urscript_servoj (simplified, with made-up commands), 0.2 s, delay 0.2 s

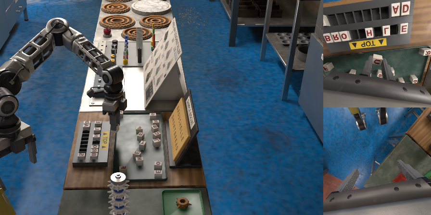R joints 112 14 -87 89 -68 98 -103, 404 -2 230, 0 0 -100, 0 100 0, 110. L joints 27 113 -44 110 104 -70 26, 290 505 75, 0 1 -100, -36 93 1, 25. Torso joints 325. Base. Camera 1329 -547 1020, -53 68 -51, 78 62 2
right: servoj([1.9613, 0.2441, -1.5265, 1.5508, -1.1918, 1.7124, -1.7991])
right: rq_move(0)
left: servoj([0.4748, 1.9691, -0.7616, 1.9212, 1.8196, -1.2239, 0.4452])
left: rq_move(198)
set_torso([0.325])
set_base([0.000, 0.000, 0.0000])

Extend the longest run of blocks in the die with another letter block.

left: servoj([0.5305, 1.9539, -0.7484, 2.1468, 1.7509, -1.2455, -0.1902])
left: rq_move(255)
set_base([0.000, 0.000, 0.0004])
